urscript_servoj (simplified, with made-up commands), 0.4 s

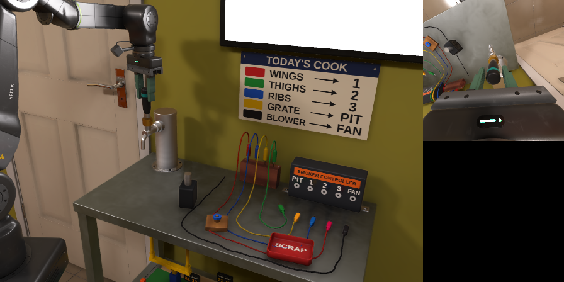R joints 26 28 68 0 84 -166, 492 -282 280, 0 0 -100, 63 77 0, 39. Torso joints 385. Camera -612 -515 596, 92 3 -38, 3 -100 1
servoj([0.4516, 0.4867, 1.1802, 0.0006, 1.4720, -2.9059])
rq_move(165)
set_torso([0.385])

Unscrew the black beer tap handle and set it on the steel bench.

servoj([0.4514, 0.4885, 1.1776, 0.0007, 1.4745, -2.1054])
